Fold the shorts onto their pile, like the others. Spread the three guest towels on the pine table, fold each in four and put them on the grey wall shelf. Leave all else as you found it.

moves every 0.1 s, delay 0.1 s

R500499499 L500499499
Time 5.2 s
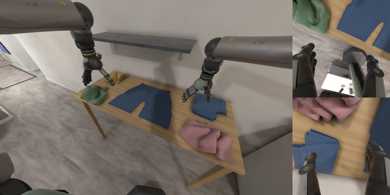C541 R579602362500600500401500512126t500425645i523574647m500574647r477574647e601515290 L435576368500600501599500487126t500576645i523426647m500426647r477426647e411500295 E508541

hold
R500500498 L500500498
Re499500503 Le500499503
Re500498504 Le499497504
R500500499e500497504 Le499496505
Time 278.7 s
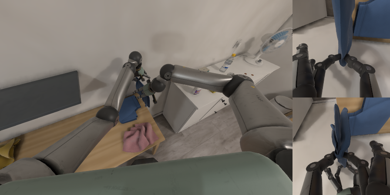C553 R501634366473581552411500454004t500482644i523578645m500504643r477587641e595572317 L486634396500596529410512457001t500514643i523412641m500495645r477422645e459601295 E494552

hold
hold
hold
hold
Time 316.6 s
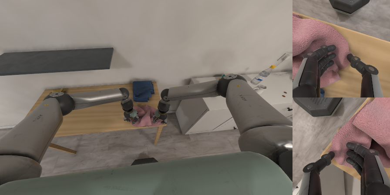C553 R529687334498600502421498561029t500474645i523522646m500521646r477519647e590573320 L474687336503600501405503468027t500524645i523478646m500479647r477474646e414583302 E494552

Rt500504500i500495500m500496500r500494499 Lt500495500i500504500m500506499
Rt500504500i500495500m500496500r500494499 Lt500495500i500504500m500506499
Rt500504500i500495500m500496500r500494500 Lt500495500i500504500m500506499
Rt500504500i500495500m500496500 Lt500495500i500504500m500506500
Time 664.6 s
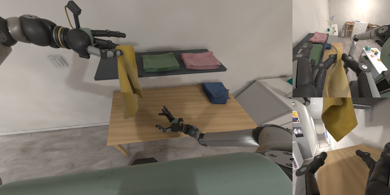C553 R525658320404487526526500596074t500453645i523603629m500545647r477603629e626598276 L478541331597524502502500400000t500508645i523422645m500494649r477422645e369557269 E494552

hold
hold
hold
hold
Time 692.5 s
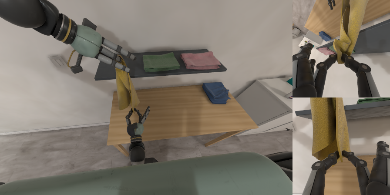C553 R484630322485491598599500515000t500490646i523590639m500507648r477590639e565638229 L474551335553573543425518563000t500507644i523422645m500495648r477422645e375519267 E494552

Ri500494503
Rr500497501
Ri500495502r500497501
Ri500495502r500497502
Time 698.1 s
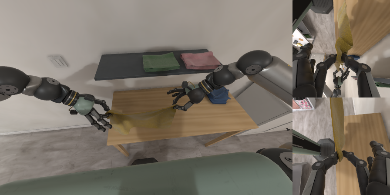C553 R540606318439579493488500599000t500491645i523578645m500507648r477578645e640564276 L456606307561579507487500599000t500507644i523422645m500495648r477422645e360545246 E494552

hold
hold
hold
hold
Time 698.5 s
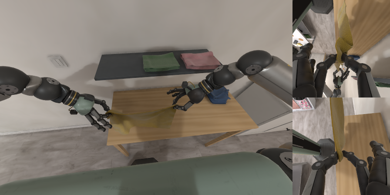C553 R540606318439579493488500599000t500491645i523578645m500507648r477578645e640564276 L456606307561579507487500599000t500507644i523422645m500495648r477422645e360545246 E494552

hold
hold
hold
hold
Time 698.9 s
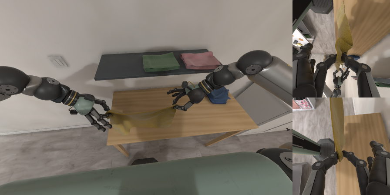C553 R540606318439579493488500599000t500491645i523578645m500507648r477578645e640564276 L456606307561579507487500599000t500507644i523422645m500495648r477422645e360545246 E494552

hold
hold
hold
hold
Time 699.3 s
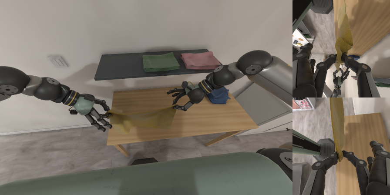C553 R540606318439579493488500599000t500491645i523578645m500507648r477578645e640564276 L456606307561579507487500599000t500507644i523422645m500495648r477422645e360545246 E494552

hold
hold
hold
hold
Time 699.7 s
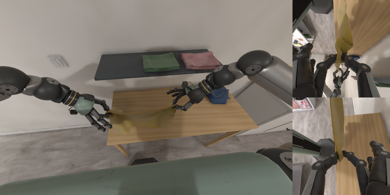C553 R540606318439579493488500599000t500491645i523578645m500507648r477578645e640564276 L456606307561579507487500599000t500507644i523422645m500495648r477422645e360545246 E494552

hold
hold
hold
hold
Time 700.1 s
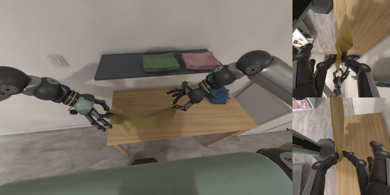C553 R540606318439579493488500599000t500491645i523578645m500507648r477578645e640564276 L456606307561579507487500599000t500507644i523422645m500495648r477422645e360545246 E494552

hold
hold
hold
hold
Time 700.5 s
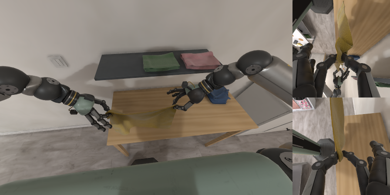C553 R540606318439579493488500599000t500491645i523578645m500507648r477578645e640564276 L456606307561579507487500599000t500507644i523422645m500495648r477422645e360545246 E494552

hold
hold
hold
hold
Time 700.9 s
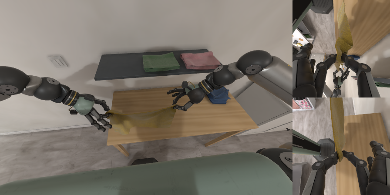C553 R540606318439579493488500599000t500491645i523578645m500507648r477578645e640564276 L456606307561579507487500599000t500507644i523422645m500495648r477422645e360545246 E494552

hold
hold
hold
hold
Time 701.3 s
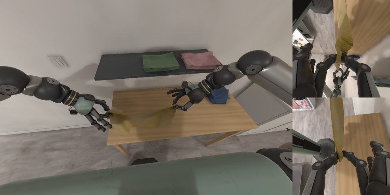C553 R540606318439579493488500599000t500491645i523578645m500507648r477578645e640564276 L456606307561579507487500599000t500507644i523422645m500495648r477422645e360545246 E494552

hold
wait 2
B493500500
B479500500
L500498496501501500500 B464500500
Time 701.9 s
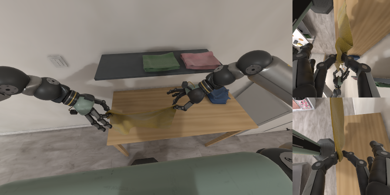C553 R540606317439579493488500599000t500491645i523578645m500507648r477578645e640564275 L456606307561579507487501599000t500507644i523422645m500495648r477422645e360545245 E494552

B454500500
L500497492501500500500 B452500500
L500499498 B459500500
B473500500
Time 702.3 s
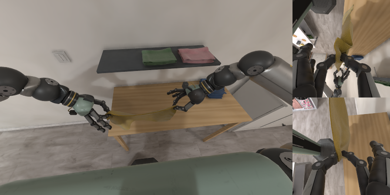C552 R540606317439579493488499599000t500491645i523578645m500507648r477578645e640563276 L456606307561579508488500599000t500507644i523422645m500495648r477422645e360545246 E494552

R499503509
hold
hold
hold
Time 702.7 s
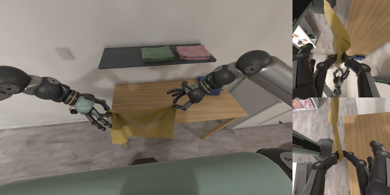C552 R540606319438579493488500599000t500491645i523578645m500507648r477578645e640564278 L456606308561579508488500599000t500507644i523422645m500495648r477422645e360545248 E494552

hold
hold
hold
hold
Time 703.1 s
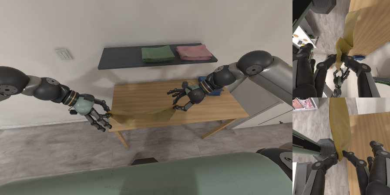C553 R540606317439579493488500599000t500491645i523578645m500507648r477578645e640564276 L456606307561579507488500599000t500507644i523422645m500495648r477422645e360545246 E494552

hold
hold
hold
hold
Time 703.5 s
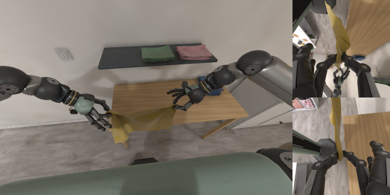C553 R540606318439579493488500599000t500491645i523578645m500507648r477578645e640564276 L456606307561579507488500599000t500507644i523422645m500495648r477422645e360545246 E494552

hold
hold
hold
R501503499 L500503499
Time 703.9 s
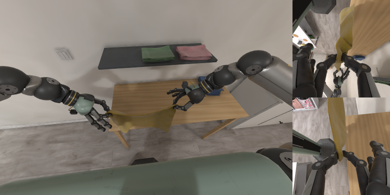C553 R540606318439579493488500599000t500491645i523578645m500507648r477578645e640564276 L456606307561579507488500599000t500507644i523422645m500495648r477422645e360545246 E494552

R501506498 L500506498
R502510498500500499500 L501510497500500501500
R502514498 L501514497
R503518497500500499500 L501518497500500501500
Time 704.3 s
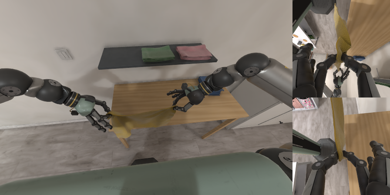C553 R541609318439579493488500599000t500491645i523578645m500507648r477578645e640564275 L456609307561579507488500599000t500507644i523422645m500495648r477422645e360546247 E494552

R504520497500500498500 L502520497500500501500
R503520498 L502521497
R503521498501500499500 L501520498501500502500
R503521497500500498500 L501520497
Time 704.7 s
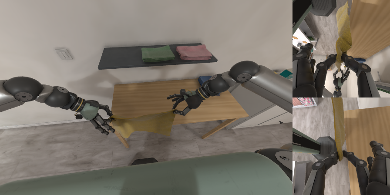C553 R542618317440580493488500599000t500491645i523578645m500507648r477578645e641566274 L457618306560580507488500599000t500507644i523422645m500495648r477422645e361548248 E494552

R503520497500500498500 L501520497500500501500
R503518498 L501518498500500501500
R503516498500500499500 L501516498
R502512497 L501512497500500501500
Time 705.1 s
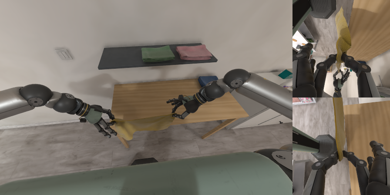C553 R543627317442581493488500599000t500491645i523578645m500507648r477578645e641568273 L457627306558581507488500599000t500507644i523422645m500495648r477422645e361551251 E494552

R501507498 L500508498
R501503499501500499500 L500503498
hold
hold
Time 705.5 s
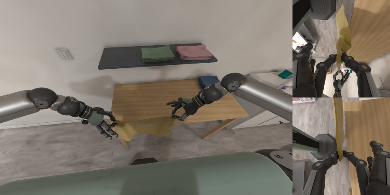C553 R544631316443582493488500599000t500491645i523578645m500507648r477578645e641569272 L457631305557582507488500599000t500507644i523422645m500495648r477422645e361552252 E494552

hold
hold
hold
R501499498
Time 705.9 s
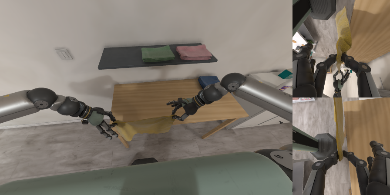C553 R544631316443582493488500599000t500491645i523578645m500507648r477578645e641569272 L457631305557582507488500599000t500507644i523422645m500495648r477422645e362552252 E494552

hold
hold
hold
hold
